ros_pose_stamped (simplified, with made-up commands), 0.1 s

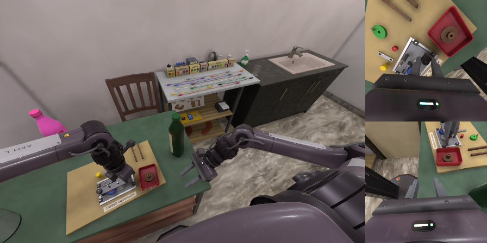R 321 -132 92, 1 77 -64, 100 -1 0, 40. L 431 93 72, 0 0 -100, -82 -57 0, 27. Base. Camera 128 -33 669, 62 -27 -73, -40 -92 0
right_pose: {position: {x: 0.3208, y: -0.1316, z: 0.0917}, orientation: {x: -0.643, y: -0.639, z: -0.301, w: 0.296}}
right_gripper: {position: 0.0400}
left_pose: {position: {x: 0.4313, y: 0.0932, z: 0.0724}, orientation: {x: -0.886, y: 0.464, z: -0.001, w: 0.001}}
left_gripper: {position: 0.0265}
base: {forward: 0.0000, left: 0.0000, turn_left: 0.000}

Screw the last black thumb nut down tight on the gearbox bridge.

right_pose: {position: {x: 0.3205, y: -0.1314, z: 0.0914}, orientation: {x: -0.643, y: -0.639, z: -0.300, w: 0.296}}
left_pose: {position: {x: 0.4306, y: 0.0931, z: 0.0720}, orientation: {x: -0.975, y: 0.224, z: -0.001, w: -0.002}}
